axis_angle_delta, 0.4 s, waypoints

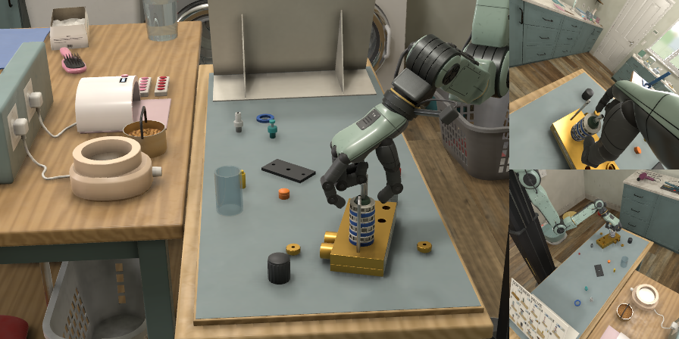R 522 292 122, 2 3 -100, 100 -9 1, 37, tips 18 18 137, 20 94 137, 8 53 81, -13 51 72. Base. Camera 1059 1447 808, -26 -86 -44, -95 31 -3

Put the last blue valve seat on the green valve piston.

position: -0.3 -3.6 4.7; rotation: 0.14 0.59 0.79 0.6; gripper: 4.7; thumb: 0.2 -0.7 1.2; index: -0.1 0.7 1.2; middle: 0.0 0.0 0.7; ring: 0.0 -0.2 0.8
base: 0.0 0.0 0.0
